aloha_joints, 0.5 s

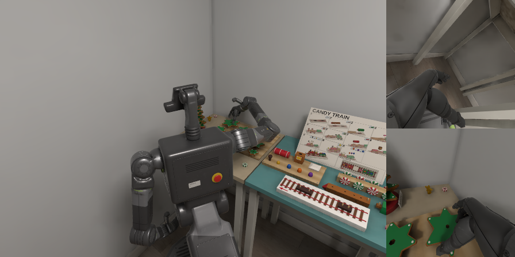R joints 54 62 -28 69 80 -65 13, 584 -492 920, 9 40 -91, 97 -22 0, 71, tips 15 -12 123, 15 106 124, 6 43 74, -10 40 66, -21 39 59. L joints -12 13 -29 61 127 -39 -47, 180 0 494, -18 -96 -23, -94 10 33, 96, tips 15 12 123, 21 -106 124, 4 -106 125, -13 -107 122, -28 -104 102. Torso joints 239. Base. Camera -709 231 1670, 83 -27 -49, -33 -94 -6
[-0.217, 0.224, -0.507, 1.071, 2.220, -0.674, -0.817, 1.00, 0.015, 0.012, 0.123, 0.021, -0.106, 0.124, 0.004, -0.106, 0.125, -0.013, -0.107, 0.122, -0.028, -0.104, 0.102, 0.950, 1.079, -0.488, 1.205, 1.396, -1.136, 0.232, 0.74, 0.015, -0.012, 0.123, 0.015, 0.106, 0.124, 0.006, 0.043, 0.074, -0.010, 0.040, 0.066, -0.021, 0.039, 0.059, 0.239, 0.000, 0.000, 0.000]

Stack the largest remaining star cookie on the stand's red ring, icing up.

[-0.216, 0.224, -0.507, 1.070, 2.220, -0.675, -0.818, 1.00, 0.015, 0.012, 0.123, 0.021, -0.106, 0.124, 0.004, -0.106, 0.125, -0.013, -0.107, 0.122, -0.028, -0.104, 0.102, 0.948, 1.078, -0.492, 1.201, 1.383, -1.127, 0.235, 0.74, 0.015, -0.012, 0.123, 0.015, 0.106, 0.124, 0.006, 0.043, 0.074, -0.010, 0.040, 0.066, -0.021, 0.039, 0.059, 0.239, 0.000, 0.000, 0.000]
